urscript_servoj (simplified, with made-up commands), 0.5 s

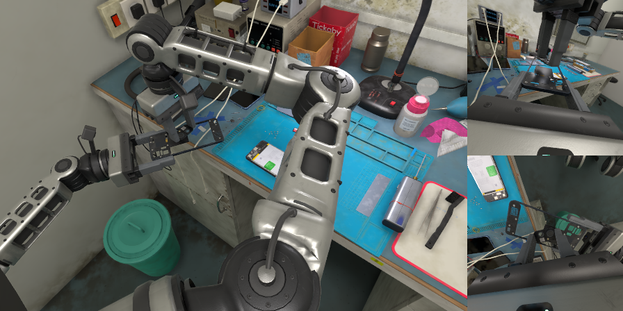R joints 86 51 -71 102 91 -106 27, 443 -242 902, 0 0 -100, -40 92 0, 39. L joints 55 5 -67 65 140 -47 91, 449 -195 863, -17 -98 0, -98 17 0, 73. Torso joints 285. Camera -8 -188 1353, 58 -20 -79, -44 -89 -9
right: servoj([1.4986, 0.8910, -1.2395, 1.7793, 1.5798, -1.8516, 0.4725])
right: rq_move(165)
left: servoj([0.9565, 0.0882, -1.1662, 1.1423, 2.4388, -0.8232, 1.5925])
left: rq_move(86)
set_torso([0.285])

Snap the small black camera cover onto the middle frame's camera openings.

right: servoj([1.5582, 0.8195, -1.3242, 1.8113, 1.6218, -1.8051, 0.9816])
right: rq_move(255)
left: servoj([0.9572, 0.0887, -1.1661, 1.1433, 2.4390, -0.8227, 1.5935])
left: rq_move(109)
